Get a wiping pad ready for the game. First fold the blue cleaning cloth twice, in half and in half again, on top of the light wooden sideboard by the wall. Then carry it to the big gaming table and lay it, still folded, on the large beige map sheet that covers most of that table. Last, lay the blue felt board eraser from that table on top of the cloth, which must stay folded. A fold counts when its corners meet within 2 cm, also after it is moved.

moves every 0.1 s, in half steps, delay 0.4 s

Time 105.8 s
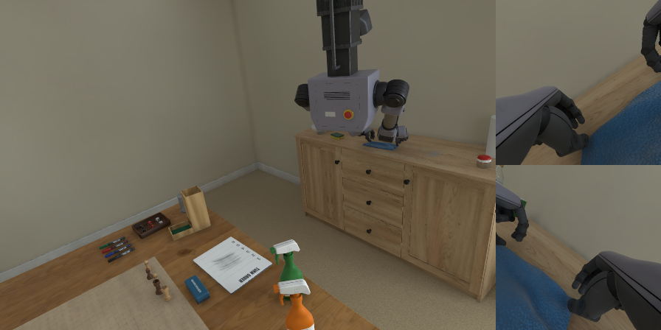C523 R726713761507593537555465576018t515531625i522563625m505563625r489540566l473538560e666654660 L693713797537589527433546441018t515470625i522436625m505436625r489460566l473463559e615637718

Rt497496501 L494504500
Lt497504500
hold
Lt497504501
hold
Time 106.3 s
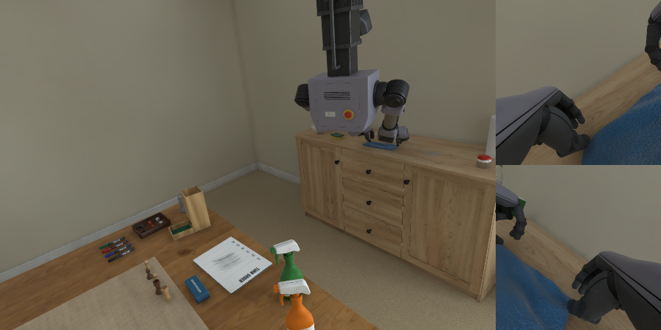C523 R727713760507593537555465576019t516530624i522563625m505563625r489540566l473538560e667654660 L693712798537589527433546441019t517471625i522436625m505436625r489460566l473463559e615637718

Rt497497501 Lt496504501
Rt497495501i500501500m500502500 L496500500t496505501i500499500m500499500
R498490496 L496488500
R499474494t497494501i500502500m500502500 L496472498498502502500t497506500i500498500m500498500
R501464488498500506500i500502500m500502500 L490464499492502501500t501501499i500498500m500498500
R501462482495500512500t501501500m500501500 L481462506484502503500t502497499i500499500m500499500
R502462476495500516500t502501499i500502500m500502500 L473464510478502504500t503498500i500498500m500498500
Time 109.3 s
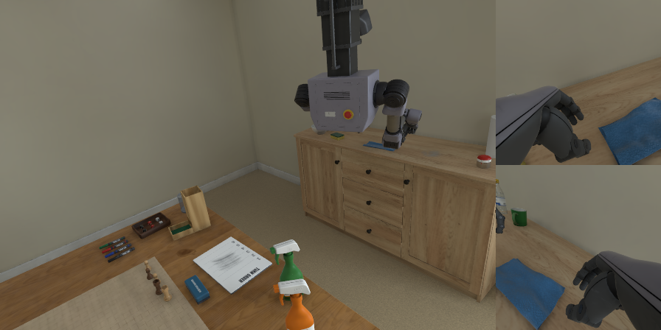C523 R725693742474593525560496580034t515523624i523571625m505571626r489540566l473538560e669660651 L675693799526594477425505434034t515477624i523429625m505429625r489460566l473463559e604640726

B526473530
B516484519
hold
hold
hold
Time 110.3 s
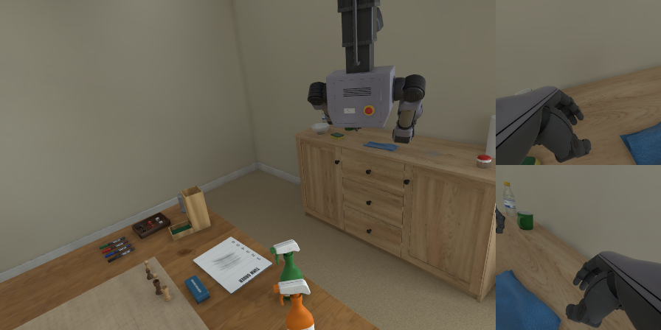C523 R731693761471593521550496587034t515523624i523571625m505571626r489540566l473538560e688660663 L674693811529594480434504425034t515477624i523429625m505428625r489460566l473463559e614640729

R509504511497504508500 L529526466507506507500m500501500
R515508515495504510500 L540538449509508509500
R514508519495504512500 L545542444509510511500i500501500
R512508521497504512500 L545544444511510511500t500499500
R512508519497506512500 L545542444511510511500
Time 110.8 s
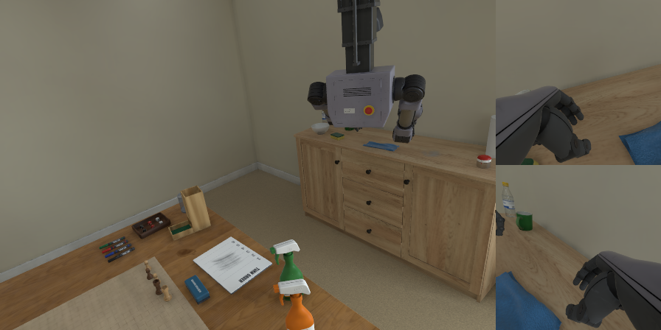C523 R732693762470593521551497586034t515523624i523571625m505571626r489540566l473538560e689659664 L676695809528594481433505426034t515477624i523429625m505428625r489460566l473463559e614641728

R515508515495506512500 L536536457509508507500
R513508517495504512500 L525532468507506507500
R514510523497506514500 L514528481505502506500
R516512525495506516500 L509524487504500504500
R520512526495506516500 L507524491504500502500
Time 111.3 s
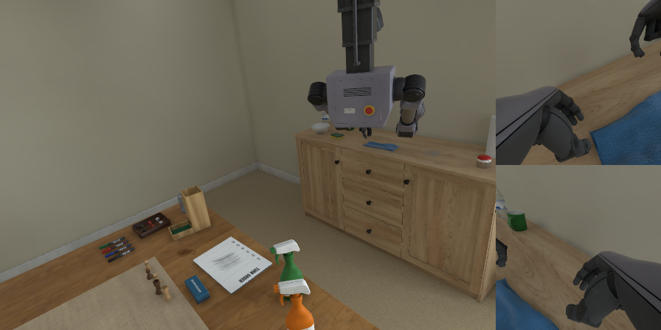C523 R735695766461590519554506584034t515523624i523571625m505571626r489540566l473538560e695654669 L687706795517598488426505432032t515477624i523429625m505429625r489460566l473463559e622646716

R518510526495508514500 L505522492504500502500
R511508515 L502514494
R504502504500502502500
hold
R500500498500500500500 Lt500501500
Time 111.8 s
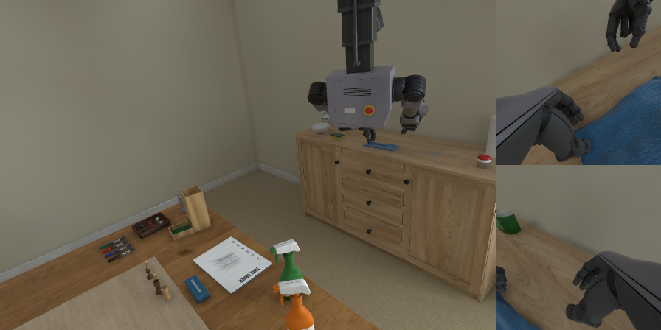C523 R739698773449585517557518580034t515523624i523571625m505571626r489540566l473538560e704644677 L690713791513599493425505434032t515477624i523429625m505429625r489460566l473463559e625647712

L500500500502500500500t500499500
L498500500506500495500t500499500i500501500m500501500
L496498498509500487500t500498500i500502500
L492500495509500483500t500497500
L492500495511500483500t500492498i500504499m500503499r500500499l500500499
L494500496509500485500t500498500i500503500m500503500r500500501l500500501
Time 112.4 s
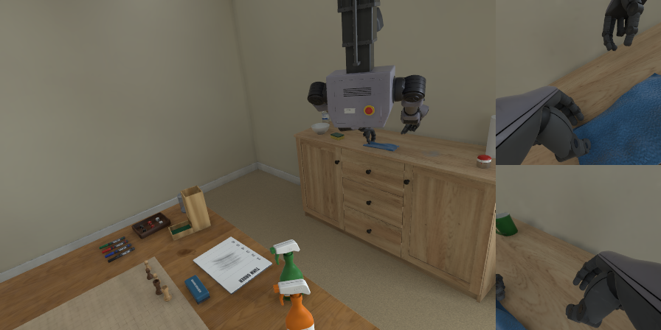C523 R740699774448584517558520579034t515523624i523571625m505571626r489540566l473538560e706640680 L690714790513599494425505434032t515477624i523429625m505429625r489460566l473463559e626647712

L494500496507500487500t500496500i500502500m500502500r500501500l500499500
L494500498505498490500t501489497i500506499m500505498r500500498l500500498
L494502496502498494500t500500501i500501500m500502500r500500499l500500499
Lr500500501l500500501
L498502498498500500500t500495499i500503500m500503500r500499500l500500501
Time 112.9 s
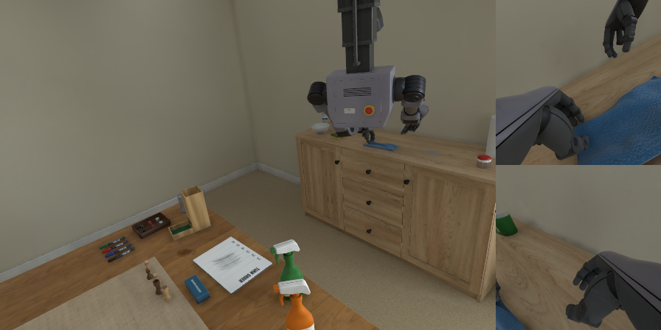C523 R740699774448584517558520579034t515523624i523571625m505571626r489540566l473538560e706640680 L690713790526597503427521435023t515471623i522433625m505432625r489460566l473463559e621654705

L498502500496502504500t502479492i499511497m500510496r500500497l500500498
L498502498495502510500t500499500i500501500m500501500r500500501l500501500
L500500500493500511500t499507502i500498501m500499502l500500501
L504500500493500513500t500501501i500501500m500499501r500500501l500500501
L502500502491500513500t501486494i499508497m500507497r500500497l500500498
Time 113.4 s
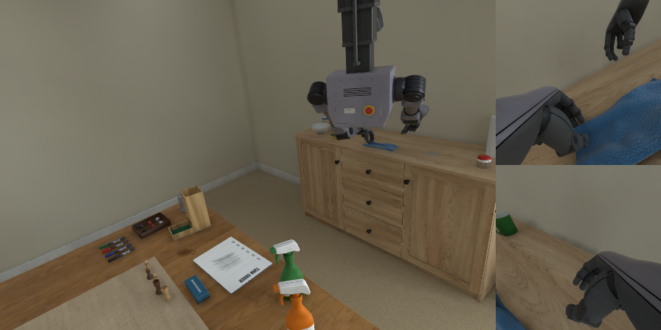C523 R740699774448584517558520579034t515523624i523571625m505571626r489540566l473538560e706640680 L689713789530595505429526435017t515467624i522436625m505435625r489460566l473462559e619657703

L502502500491500513500t502481493i499510497m500509496
L502502502493500513500t501489496i500506498m500506498r500500497l500500497
L504500500493500513500t501493498i500504499m500503499r500500497l500500498
Lt501495499i500503500m500502500l500500498
Lt501497500i500502500m500501501r500500497l500500498
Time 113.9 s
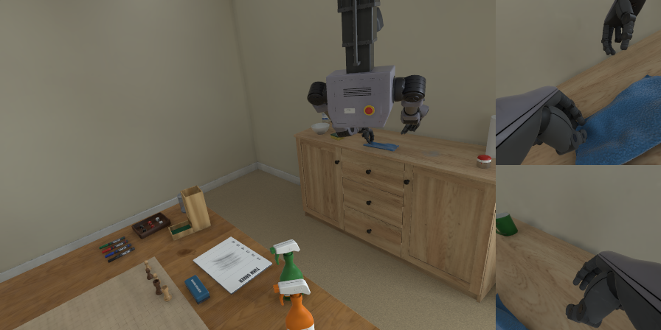C523 R740699774448584517558520579034t515523624i523571625m505571626r489540566l473538560e706640680 L688714789521598498426514434002t516459622i521442624m505441623r489460565l473463559e622653706

Lt500499500m500500501r500499497l500500498
L500502500t500501501i500501500l500499498
Lt500502501
Lt500503501i500500501m500499500r500499500l500499500
Lm500499501r500500502l500499501
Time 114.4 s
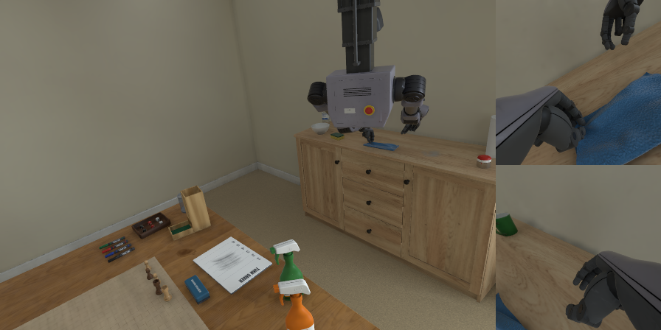C523 R740699774448584517558520579034t515523624i523571625m505571626r489540566l473538560e706640680 L689714789512599494425505434000t516457622i521443624m505442624r489460560l473463555e624650709

Lt500502501r500500503l500500502
L498500500t500502501r500501503l500500502
Lr500500503l500501502
Lr500500503l500500502
Ll500500502
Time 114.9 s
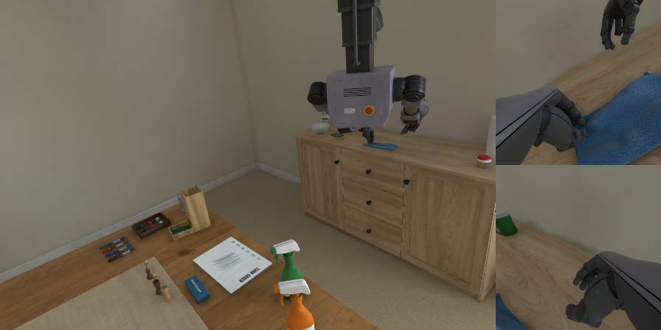C523 R740699774448584517558520579034t515523624i523571625m505571626r489540566l473538560e706640680 L689714789512599494425505434002t516460623i521443625m505442624r488459558l473462554e625650709

Ll500500502
Lr500501501
L500502498
L500504498
Lr500500501
